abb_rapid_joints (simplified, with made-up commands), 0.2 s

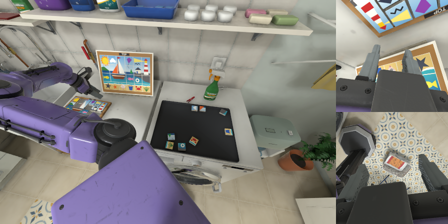R joints 151 -6 -92 82 77 -130 -38, 258 -561 464, 0 0 -100, 0 -100 0, 94. L joints 61 136 81 81 -17 -68 120, 108 753 90, 42 -2 -91, 6 100 1, 43. Torso joints 750. Base. Head 50 52. Camera 98 57 608, 39 47 -79, 77 -64 0
T_ROB_R: MoveAbsJ [150.6,-6.2,-91.8,81.8,77.0,-129.9,-37.6], v10, fine, tool0;
T_ROB_R: g_MoveTo 94.0;
T_ROB_L: MoveAbsJ [60.7,136.3,81.1,81.2,-17.3,-67.8,119.7], v10, fine, tool0;
T_ROB_L: g_MoveTo 43.5;
Set_torso [750.0];
Set_base [0.0,0.0,0.0];
Set_head [50.2,52.5];

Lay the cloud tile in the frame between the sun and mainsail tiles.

T_ROB_L: MoveAbsJ [58.2,134.7,88.3,93.1,-22.7,-71.2,116.1], v400, fine, tool0;
Set_base [0.0,-0.1,0.0];
Set_head [50.1,52.4];
